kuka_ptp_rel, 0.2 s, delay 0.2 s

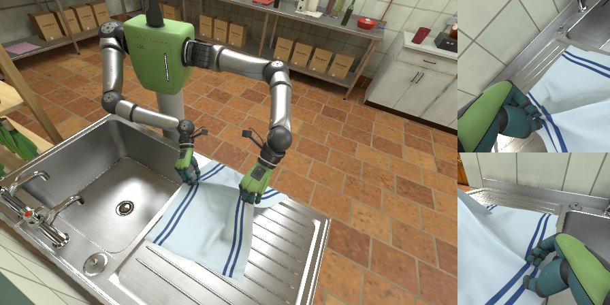R joints 62 -20 -95 70 10 -71 124, 486 334 296, 21 52 -83, 97 -19 13, 22, tips 15 27 124, 24 65 125, 6 65 125, -10 40 66, -21 40 60. L joints 114 72 -123 70 -57 50 142, 587 547 430, 3 0 -100, -92 39 -3, 0, tips 14 -35 125, 19 -48 125, 4 -47 126, -13 -47 121, -28 -49 110. Camera 980 527 1041, -68 -10 -73, -24 97 10

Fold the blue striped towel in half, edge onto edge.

R: PTP_REL {A1 0.97, A2 -0.27, A3 -1.18, A4 -0.01, A5 1.02, A6 0.06, A7 1.17}
R: GRIP(8.7)
R: SET_thumb({thumb_x 0.1, thumb_y 2.9, thumb_z 0.0})
R: SET_index({index_x 0.0, index_y -3.1, index_z 0.0})
R: SET_middle({middle_x 0.0, middle_y -3.1, middle_z 0.1})
